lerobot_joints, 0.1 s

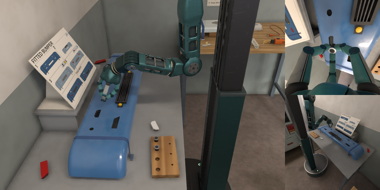R joints -18 -11 122 -37 -65 -121, 439 45 199, 38 6 -92, -78 55 -29, 17, tips 0 -17 152, 13 8 152, -16 9 152. Torso joints 837. Base. Camera 168 988 845, 8 -82 -56, -100 -6 -6
{"j1.pos": -18.1, "j2.pos": -10.9, "j3.pos": 122.0, "j4.pos": -36.8, "j5.pos": -64.6, "j6.pos": -121.4, "grip.pos": 12, "thumb_x.pos": 0.0, "thumb_y.pos": -17.5, "thumb_z.pos": 152.4, "index_x.pos": 13.0, "index_y.pos": 7.5, "index_z.pos": 152.3, "middle_x.pos": -15.8, "middle_y.pos": 9.1, "middle_z.pos": 152.0, "t1.pos": 836.6, "forward.pos": 0.0, "left.pos": 0.0, "turn_left.pos": 0.0}

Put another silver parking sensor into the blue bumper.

{"j1.pos": -9.8, "j2.pos": -4.4, "j3.pos": 119.5, "j4.pos": -28.3, "j5.pos": -69.7, "j6.pos": -136.8, "grip.pos": 2, "thumb_x.pos": 0.0, "thumb_y.pos": -7.4, "thumb_z.pos": 148.0, "index_x.pos": 2.0, "index_y.pos": 0.5, "index_z.pos": 146.8, "middle_x.pos": -3.8, "middle_y.pos": 0.1, "middle_z.pos": 145.0, "t1.pos": 836.6, "forward.pos": 0.2, "left.pos": 0.0, "turn_left.pos": 0.0}
